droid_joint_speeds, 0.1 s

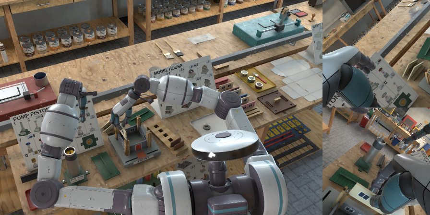R joints 129 0 -82 76 118 -64 -39, 639 357 192, -2 10 -99, -36 93 10, 1, tips 22 47 153, 34 68 154, 9 68 155. L joints 102 79 -33 104 80 -91 20, 661 541 304, 0 0 -100, -100 0 0, 119, tips 22 14 152, 30 -130 154, 6 -130 154. Torso joints 336. Camera -663 388 1449, 74 -14 -66, -16 -99 3

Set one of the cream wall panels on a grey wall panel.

[-0.03, 0.00, -0.01, 0.00, -0.02, 0.01, -0.01, 1.00, 0.000, 0.000, 0.000, 0.000, 0.000, 0.000, 0.000, 0.000, 0.000, 0.00, 0.00, 0.00, 0.00, 0.00, 0.00, 0.00, 0.00, 0.000, 0.000, 0.000, 0.000, 0.000, 0.000, 0.000, 0.000, 0.000, 0.000]
